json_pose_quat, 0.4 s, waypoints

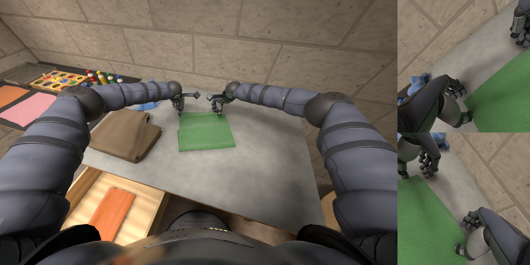R 683 -104 826, -10 0 -99, 95 30 -10, 41, tips 15 19 124, 21 75 125, 4 74 125, -13 75 122, -27 77 110. L 691 106 825, -11 9 -99, -99 3 11, 41, tips 15 -19 124, 21 -74 125, 4 -75 125, -12 -75 122, -27 -77 109. Base. Head 0 53. Camera 125 0 1367, 61 0 -80, 0 -100 0
{"right": {"position": [0.683, -0.104, 0.826], "rotation": [0.041, -0.590, -0.806, 0.032], "gripper": 0.041, "thumb": [0.015, 0.019, 0.124], "index": [0.021, 0.075, 0.125], "middle": [0.004, 0.074, 0.125], "ring": [-0.013, 0.075, 0.122], "little": [-0.027, 0.077, 0.110]}, "left": {"position": [0.691, 0.106, 0.825], "rotation": [0.006, 0.692, -0.719, -0.070], "gripper": 0.041, "thumb": [0.015, -0.019, 0.124], "index": [0.021, -0.074, 0.125], "middle": [0.004, -0.075, 0.125], "ring": [-0.012, -0.075, 0.122], "little": [-0.027, -0.077, 0.109]}, "base": [0.000, 0.000, 0.000], "head": [0.000, 0.919]}

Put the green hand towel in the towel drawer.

{"right": {"position": [0.683, -0.104, 0.851], "gripper": 0.052, "thumb": [0.015, 0.013, 0.124], "index": [0.021, 0.080, 0.125], "middle": [0.004, 0.080, 0.125], "ring": [-0.013, 0.081, 0.122], "little": [-0.027, 0.083, 0.110]}, "left": {"position": [0.681, 0.101, 0.850], "rotation": [0.006, 0.695, -0.716, -0.070], "gripper": 0.052, "thumb": [0.015, -0.013, 0.124], "index": [0.021, -0.080, 0.125], "middle": [0.004, -0.081, 0.125], "ring": [-0.012, -0.081, 0.122], "little": [-0.027, -0.083, 0.109]}, "head": [-0.001, 0.919]}
